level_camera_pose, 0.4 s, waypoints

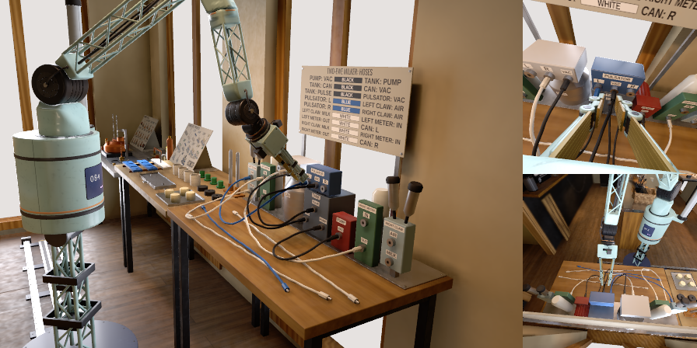R 146 382 1561, 61 70 36, 52 -1 -85, 28. Base. Camera 639, 1 24 97, 100 -2 0
R537596640561570536552499415028 B500500500

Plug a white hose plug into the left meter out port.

R507584655540572557582500443028
